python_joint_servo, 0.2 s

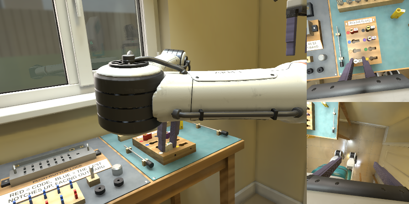R joints 143 47 -94 107 -43 111 -112, 304 -205 1145, 0 0 -100, 0 -100 0, 128. L joints 98 64 -90 117 -93 88 -126, 451 284 901, 21 0 -98, 1 -100 0, 33. Torso joints 279. Base. Camera -37 627 1174, 83 -52 -22, -55 -83 -9
right.servo_j([2.498, 0.822, -1.644, 1.870, -0.756, 1.933, -1.959])
right.gripper.move(0.128)
left.servo_j([1.708, 1.118, -1.564, 2.045, -1.631, 1.534, -2.202])
left.gripper.move(0.033)
torso.move(0.279)
base.move(0.000, 0.000, 0.000)

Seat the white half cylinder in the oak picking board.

left.gripper.move(0.048)
